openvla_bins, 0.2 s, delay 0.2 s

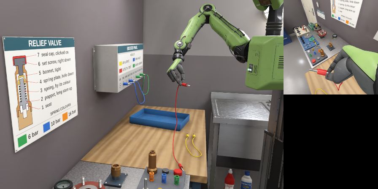R 207 -62 1309, 40 89 -21, -87 29 -39, 0, tips 16 37 124, 16 56 126, 6 44 65, -10 42 58. Base. Camera 599, 1 -98 -22

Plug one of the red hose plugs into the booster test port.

123 129 129 127 132 135 0 128 128 128 128 128 128 128 128 128 128 128 128 128 128 128
